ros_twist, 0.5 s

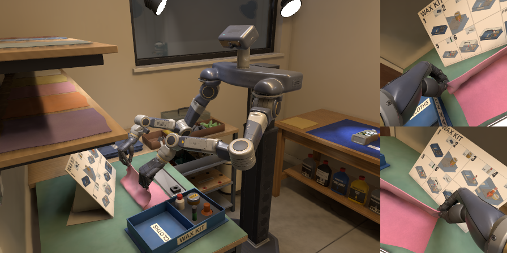R 590 -235 914, 6 20 -98, 100 5 7, 0, tips 15 42 125, 25 47 125, 7 48 126, -10 43 56, -22 42 51. L 587 10 920, 5 -14 -99, -99 10 -6, 0, tips 15 -48 122, 23 -55 126, 6 -52 125, -10 -43 56, -22 -42 51. Base. Camera 955 988 1576, -49 -80 -35, -85 53 -3

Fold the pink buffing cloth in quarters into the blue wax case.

right_twist: {linear: {x: -0.061, y: -0.002, z: -0.044}, angular: {x: -0.04, y: -0.13, z: -0.02}}
right_gripper: {position: 0.000}
right_thumb: {thumb_x: 0.000, thumb_y: 0.000, thumb_z: 0.000}
right_index: {index_x: 0.000, index_y: 0.000, index_z: 0.000}
right_middle: {middle_x: 0.000, middle_y: 0.000, middle_z: 0.000}
right_ring: {ring_x: 0.000, ring_y: 0.000, ring_z: 0.000}
right_little: {little_x: 0.000, little_y: 0.000, little_z: 0.000}
left_twist: {linear: {x: -0.069, y: 0.006, z: -0.046}, angular: {x: 0.00, y: -0.14, z: 0.02}}
left_gripper: {position: 0.000}
left_thumb: {thumb_x: 0.000, thumb_y: 0.000, thumb_z: 0.000}
left_index: {index_x: 0.000, index_y: 0.000, index_z: 0.000}
left_middle: {middle_x: 0.000, middle_y: 0.000, middle_z: 0.000}
left_ring: {ring_x: 0.000, ring_y: 0.000, ring_z: 0.000}
left_little: {little_x: 0.000, little_y: 0.000, little_z: 0.000}
cmd_vel: {linear: {x: 0.000, y: 0.000}, angular: {z: 0.000}}
